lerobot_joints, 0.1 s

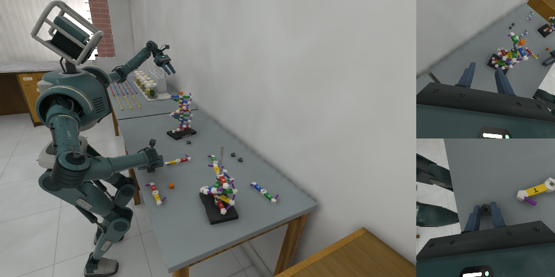R joints 53 71 -80 116 -66 49 -74, 336 -171 799, -8 72 -69, 99 11 0, 24. L joints 60 75 -20 92 -77 89 -23, 479 413 1131, 55 -46 -70, -64 -77 0, 44. Torso joints 337. Base. Camera 412 -1098 1429, 19 87 -46, 98 -20 4
{"right_j1.pos": 52.6, "right_j2.pos": 71.0, "right_j3.pos": -80.4, "right_j4.pos": 115.7, "right_j5.pos": -66.0, "right_j6.pos": 48.9, "right_j7.pos": -73.7, "right_grip.pos": 22, "left_j1.pos": 59.5, "left_j2.pos": 75.1, "left_j3.pos": -20.0, "left_j4.pos": 92.3, "left_j5.pos": -76.7, "left_j6.pos": 88.7, "left_j7.pos": -22.5, "left_grip.pos": 40, "t1.pos": 337.1, "forward.pos": 0.0, "left.pos": 0.0, "turn_left.pos": 0.0}

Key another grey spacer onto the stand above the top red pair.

{"right_j1.pos": 53.2, "right_j2.pos": 71.5, "right_j3.pos": -80.0, "right_j4.pos": 116.2, "right_j5.pos": -65.7, "right_j6.pos": 49.5, "right_j7.pos": -73.2, "right_grip.pos": 14, "left_j1.pos": 59.5, "left_j2.pos": 75.1, "left_j3.pos": -20.0, "left_j4.pos": 92.3, "left_j5.pos": -76.7, "left_j6.pos": 88.7, "left_j7.pos": -22.6, "left_grip.pos": 40, "t1.pos": 337.2, "forward.pos": 0.1, "left.pos": -0.1, "turn_left.pos": 0.0}
